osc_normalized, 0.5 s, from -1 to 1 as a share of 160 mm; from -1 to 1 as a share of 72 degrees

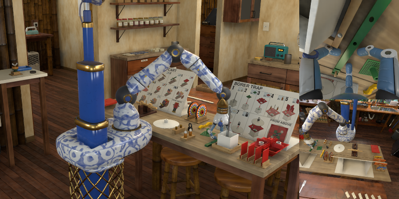R 404 -368 3, 0 1 -100, 0 100 1, 44, tips 0 -30 133, 26 15 132, -26 15 132. Base. Camera -1136 -1380 751, 68 68 -28, 71 -70 1

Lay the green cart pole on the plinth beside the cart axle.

[-0.014, 0.063, -0.003, -0.001, 0.000, 0.064, 0.45, 0.000, 0.018, -0.003, -0.011, -0.008, 0.002, 0.012, -0.013, -0.001, 0.000, 0.000, 0.000]
